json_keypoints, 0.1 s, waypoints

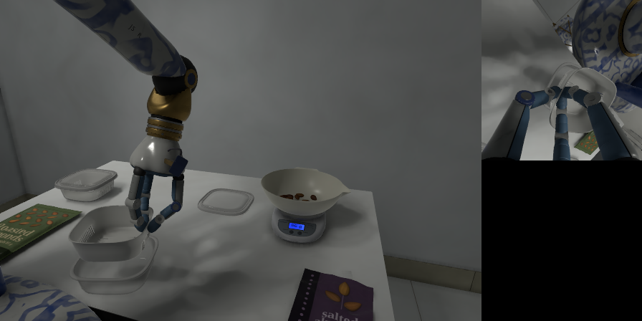R 144 293 108, -11 -33 -94, -93 -29 22, 0, tips 0 -10 145, 6 3 146, -5 3 145. Camera 441 -101 385, -29 90 -33, 95 31 0
{"arm": {"points": [157.4, 332.7, 219.9, 153.2, 295.5, 105.4, 134.6, 289.7, 109.7], "thumb": [0.0, -10.1, 145.5], "index": [5.5, 2.7, 145.7], "middle": [-5.3, 2.8, 145.4]}}

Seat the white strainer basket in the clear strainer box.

{"arm": {"points": [156.1, 332.3, 217.4, 154.7, 296.2, 102.2, 130.4, 288.6, 107.9], "thumb": [0.0, 3.5, 137.6], "index": [-13.4, -7.2, 131.9], "middle": [12.5, -7.3, 131.8]}}
